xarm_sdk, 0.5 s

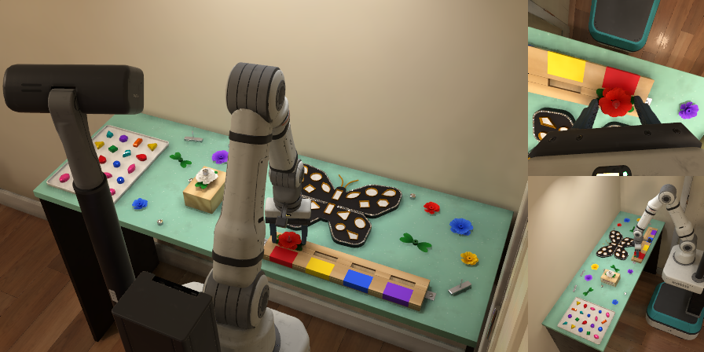R 413 50 48, 0 0 -100, -34 94 0, 65. Base. Camera -612 -449 1267, 66 36 -66, 44 -90 -5
arm.set_servo_cartesian([412.6, 49.8, 47.7, 180.0, -0.2, -159.9])
arm.set_gripper_position(502)
base.move(0.0, 0.0, 0.0)

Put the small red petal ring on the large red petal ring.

arm.set_servo_cartesian([461.0, 0.9, 88.1, 180.4, 0.1, -161.3])
base.move(-0.2, 0.0, 0.0)
